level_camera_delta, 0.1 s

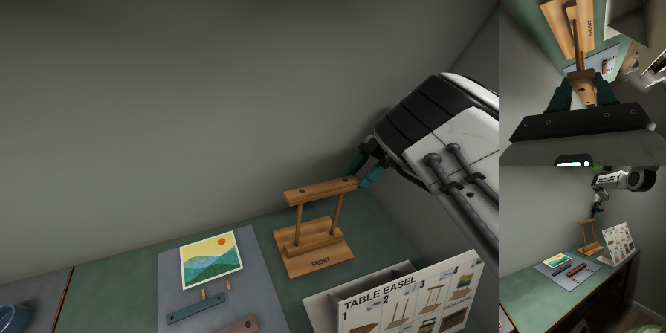R 315 425 347, -48 80 -36, 26 -27 -93, 45. Base. Camera 721, 0 73 68, 100 0 0

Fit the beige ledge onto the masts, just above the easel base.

R500506499500500500490 B500500500
